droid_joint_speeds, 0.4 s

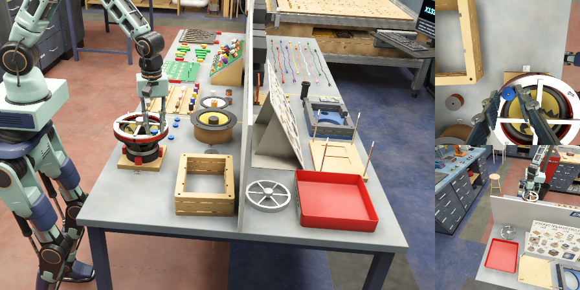R joints -10 27 -25 109 16 46 51, 485 -76 172, 1 1 -100, -96 -28 -1, 33. Torso joints 437. Base. Camera 739 -1230 831, -3 85 -53, 100 6 4

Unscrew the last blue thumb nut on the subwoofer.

[-0.37, 0.13, -0.49, -0.02, 0.35, 0.11, 1.94, 0.76, 0.000, 0.000, 0.000, 0.000]
